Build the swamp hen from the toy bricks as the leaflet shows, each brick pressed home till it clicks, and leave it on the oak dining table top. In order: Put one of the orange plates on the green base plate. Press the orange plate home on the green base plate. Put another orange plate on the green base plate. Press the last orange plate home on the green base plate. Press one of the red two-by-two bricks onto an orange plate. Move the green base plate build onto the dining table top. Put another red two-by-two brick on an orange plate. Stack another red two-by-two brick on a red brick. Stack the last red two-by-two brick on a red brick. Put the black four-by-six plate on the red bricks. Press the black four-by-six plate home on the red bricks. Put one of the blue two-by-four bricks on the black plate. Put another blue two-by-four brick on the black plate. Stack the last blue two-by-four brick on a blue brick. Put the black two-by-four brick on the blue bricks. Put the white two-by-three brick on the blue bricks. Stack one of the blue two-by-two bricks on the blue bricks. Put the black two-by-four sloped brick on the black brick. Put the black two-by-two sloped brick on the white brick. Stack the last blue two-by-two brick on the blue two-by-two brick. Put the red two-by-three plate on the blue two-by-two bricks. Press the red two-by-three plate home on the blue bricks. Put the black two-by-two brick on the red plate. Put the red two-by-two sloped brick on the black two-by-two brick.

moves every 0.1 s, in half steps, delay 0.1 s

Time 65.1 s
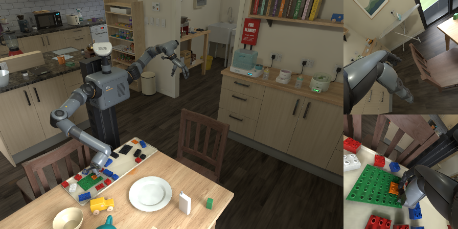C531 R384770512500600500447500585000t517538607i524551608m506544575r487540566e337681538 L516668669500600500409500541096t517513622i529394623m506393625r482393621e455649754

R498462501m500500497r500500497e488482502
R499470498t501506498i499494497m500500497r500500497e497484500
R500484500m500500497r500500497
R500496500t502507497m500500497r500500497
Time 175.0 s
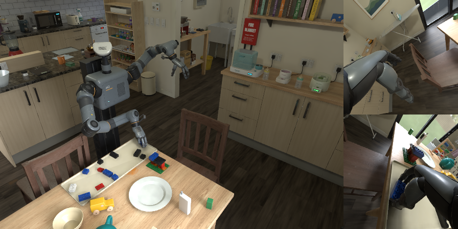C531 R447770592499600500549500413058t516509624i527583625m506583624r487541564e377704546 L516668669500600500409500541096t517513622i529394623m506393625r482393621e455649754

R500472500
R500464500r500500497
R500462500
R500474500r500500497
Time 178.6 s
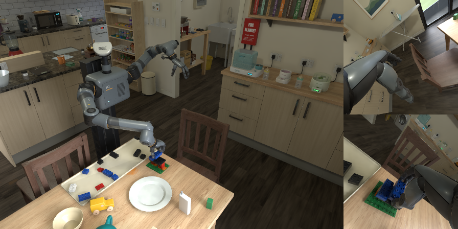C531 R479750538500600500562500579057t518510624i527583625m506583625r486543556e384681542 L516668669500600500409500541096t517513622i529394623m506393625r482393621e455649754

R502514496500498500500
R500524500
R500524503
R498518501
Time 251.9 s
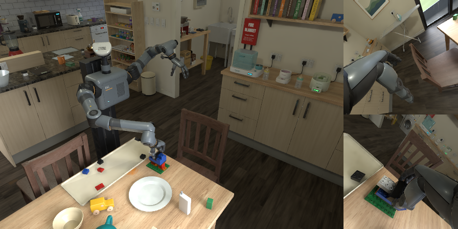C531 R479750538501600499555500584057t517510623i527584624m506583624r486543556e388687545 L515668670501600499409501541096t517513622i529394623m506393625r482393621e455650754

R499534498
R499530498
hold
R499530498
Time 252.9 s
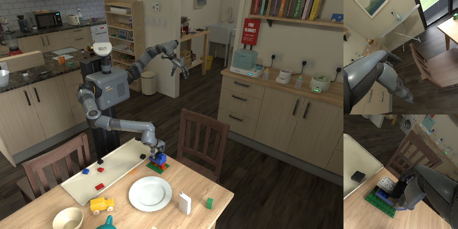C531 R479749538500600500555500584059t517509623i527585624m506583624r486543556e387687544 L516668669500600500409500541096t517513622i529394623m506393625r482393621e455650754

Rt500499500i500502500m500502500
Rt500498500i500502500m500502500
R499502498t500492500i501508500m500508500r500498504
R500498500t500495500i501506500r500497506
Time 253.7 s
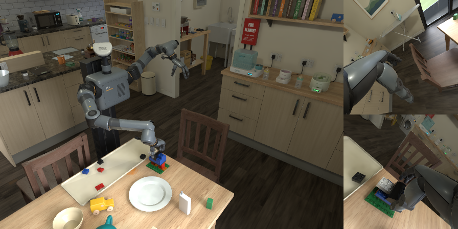C531 R478746537500600500555500584073t517502623i528591624m506591624r487540564e386685543 L516668669500600500409500541096t517513622i529394623m506393625r482393621e455650754

R433460506500470500500t500506500i499493500m500492500e454484479
R405486508500456500500t500510500i500495500r500500499e442490478
R393500508501452502500t500499500r500500501
R390506511501452502500t500503500i500496500m500497500
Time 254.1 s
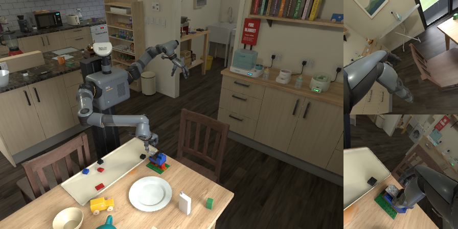C531 R465737539500600500536500593050t517514623i527580624m506580624r487540566e375680539 L516668669500600500409500541096t517513622i529394623m506393625r482393621e455650754

R390510511501454502500t501512498i499492499m500492499r500500499
R391516510500454503500t500501500i500498500m500499500r500500499
R394524510500450503500t500506500i500497500m500497500
R394530510501448502500t499495501i500502501m500502501r500500501e443490498
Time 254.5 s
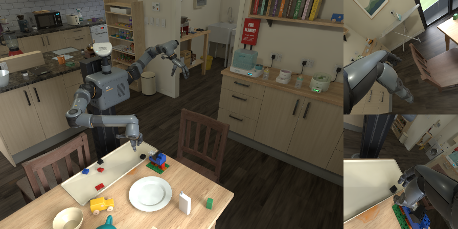C531 R442739541500600499502501600036t517522623i526574624m506575624r487540566e360680536 L516668669500600500409500541096t517513622i529394623m506393625r482393621e455650754

R395536509501448502500
R397540510501450502500i500502500
R397542510501454502500t500498500
R398542509501454502500
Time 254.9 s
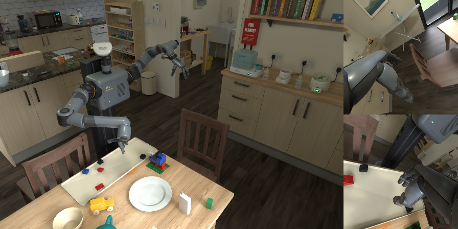C531 R419746543500600499465501594042t517518624i526576625m506576625r487540567e347678536 L516668669500600500409500541096t517513622i529394623m506393625r482393621e455650754

R398542509501454502500
R400540511501454502500
R407536510500458500500
R418532508500464500500
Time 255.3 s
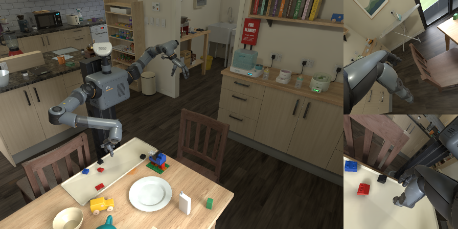C531 R394756546500600500432500573043t517517623i526577625m506576625r487540567e332675539 L516668669500600500409500541096t517513622i529394623m506393625r482393621e455650754

R440524506501472502500
R461516503501482502500
R481508503498492501500
hold
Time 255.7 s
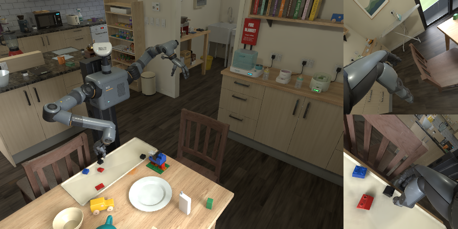C531 R383760547500600501420500560043t517517623i526577625m506576625r487540567e327673541 L516668669500600500409500541096t517513622i529394623m506393625r482393621e455650754

R500500500500500500500
hold
hold
R495520491
R492538484
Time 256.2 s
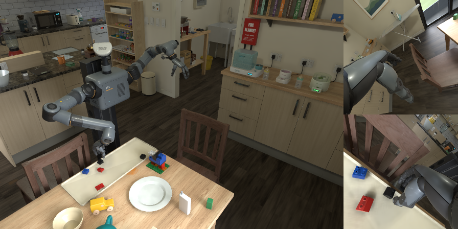C531 R382760547500600500420500560043t517517623i526577625m506576625r487540567e327673541 L516668669500600500409500541096t517513622i529394623m506393625r482393621e455650754

R493540488e507514496
R498532494e510510497
R502526499
R500522500t500503500i500498500m500497500
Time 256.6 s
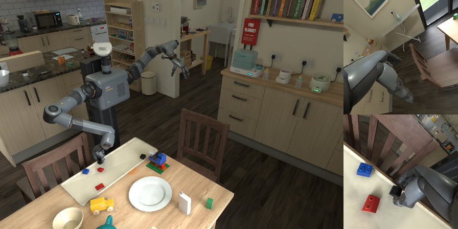C531 R381768544500600500420500559043t517517623i526577625m506576625r487540567e328676540 L516668669500600500409500541096t517513622i529394623m506393625r482393621e455650754

R498516501t500505500i500495500m500495500
R500510500t500505500m500495500
Rt500504500i500501500m500499500
Rt500504500m500501500
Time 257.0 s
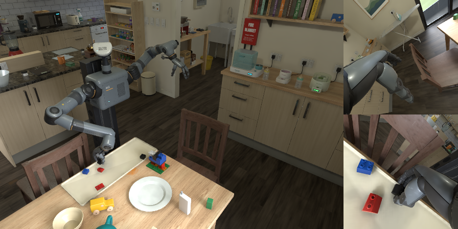C531 R381772545500600500420500559036t517521624i526574625m506573625r487540567e329678540 L516668669500600500409500541096t517513622i529394623m506393625r482393621e455649754

Rt500504500
Rt500504500
Rt500504500
Rt501507499i500496500m500496499
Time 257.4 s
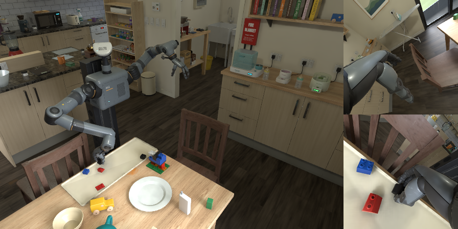C531 R381772544500600500420500559034t517525624i526576625m506574625r487540567e329678540 L516668669500600500409500541096t517513622i529394623m506393625r482393621e455649754

R498498501t502521493i499489498m500489496r500500497
R498492501t504534486i499482496m500482493
R500482500t504536484i499481495m500481493r500500497
R500470500i498480495m500480493r500500497
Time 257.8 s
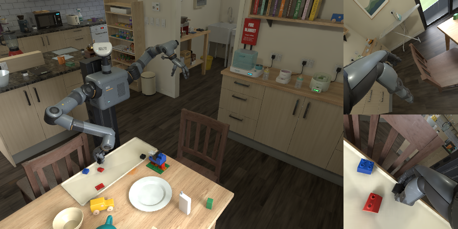C531 R381771544500600500420500560029t517529623i526574624m506573624r487540564e329678540 L516668669500600500409500541096t517513622i529394623m506393625r482393621e455649754

R498462501m500479493r500500497
R498460501r500500497
R500472500r500500497
hold
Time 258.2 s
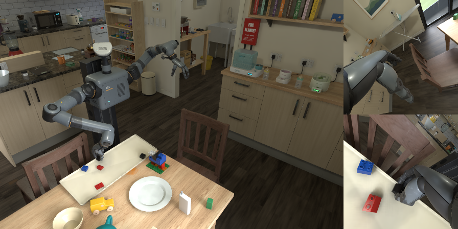C531 R381763544500600500420500560028t517529623i526574625m506573625r487540561e327674541 L516668669500600500409500541096t517513622i529394623m506393625r482393621e455649754

R500498500r500501497
hold
R500498500498502501500
R506496501498510501500m500479492r500501499
R514492501501520502500
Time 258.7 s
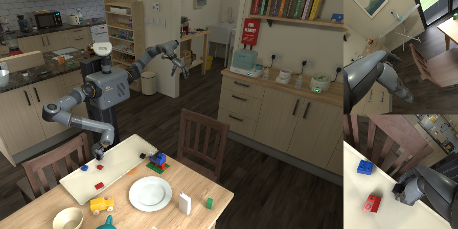C531 R381763544500600500420500560028t517529623i526574625m506573625r487541557e327673541 L516668669500600500409500541096t517513622i529394623m506393625r482393621e455649754

R524486501503536500500
R531482500501550502500
R537480501501558502500t507535485i498480495m500479492r500501499
R540482501503562500500
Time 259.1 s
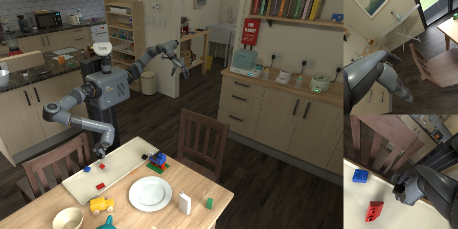C531 R386760544499600500438499578025t515530622i526572624m506571625r487542557e328673540 L516668669500600500409500541096t517513622i529394623m506393625r482393621e455649754

R541482500502562499500
R540480501502562499500
R540480501503562500500
R540480501503564500500
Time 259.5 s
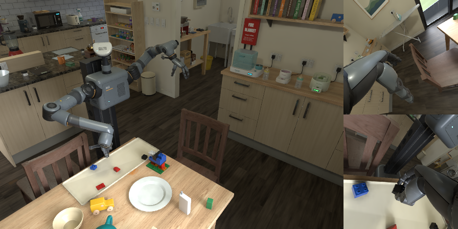C531 R395756545500600502480498598025t516529623i526571625m506571625r486543556e327672541 L516668669500600500409500541096t517513622i529394623m506393625r482393621e455649754

R540480501502564499500
R540480501502562499500
R541480502502562499500
R540480501502562499500
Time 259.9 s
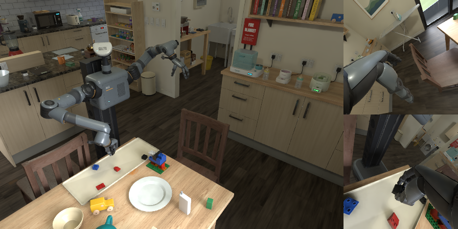C531 R404752545501600503527497596025t516529623i526570625m506571625r486543556e324668542 L516668669500600500409500541096t517513622i529394623m506393625r482393621e455649754

R538480502500562497500
R539480504500564497500
R539480504500564497500
R540480501500562500500t507537483i499482494m500479491
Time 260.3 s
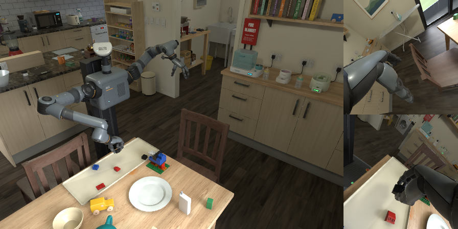C531 R413747545503600503569496573025t516529623i526570625m506571625r486543556e320663545 L516668669500600500409500541096t517513622i529394623m506393625r482393621e455649754

R538482499500562500500
R537484501499562498500
R533488502497558497500
R531488503497554497500
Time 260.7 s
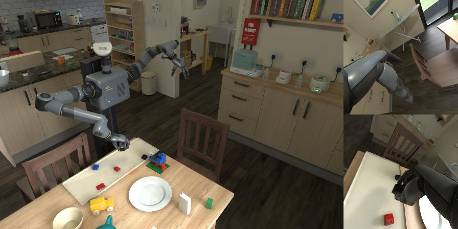C531 R421743544504600501594496534025t517529623i526571624m506570625r486543556e317660547 L516668669500600500409500541096t517513622i529394623m506393625r482393621e455649754

R531488503500552497500
R532490504500554497500
R535492502499556498500
R543490501499562498500
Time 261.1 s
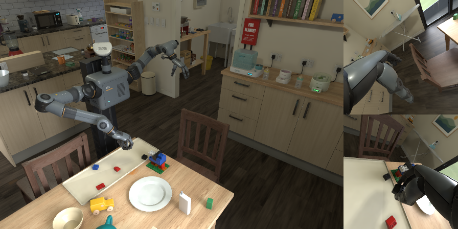C531 R428741545505600499600495495025t517529623i526571624m506570625r486543556e317662547 L516668669500600500409500541096t517513622i529394623m506393625r482393621e455649754

R547488500499568498500
R548488499499570498500
R548490499499570498500
R548494499499568498500e596578478
